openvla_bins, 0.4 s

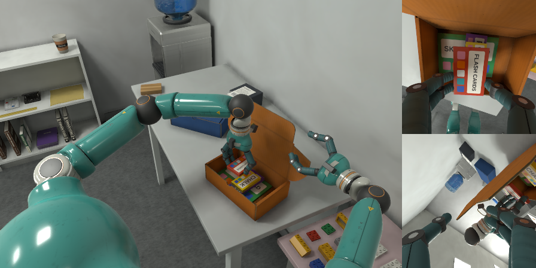R 299 37 923, -48 -52 71, -56 80 21, 63, tips 0 -41 146, 12 39 147, -12 40 146. L 124 104 1053, 4 78 62, 67 45 -60, 52, tips 0 35 145, 12 -33 146, -12 -33 146. Base. Camera 855, -4 -79 -62

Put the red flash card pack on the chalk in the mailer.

128 128 128 128 128 128 128 128 128 128 128 128 128 128 128 128 130 129 126 127 133 131 75 128 128 128 128 128 128 128 128 128 128 128 128
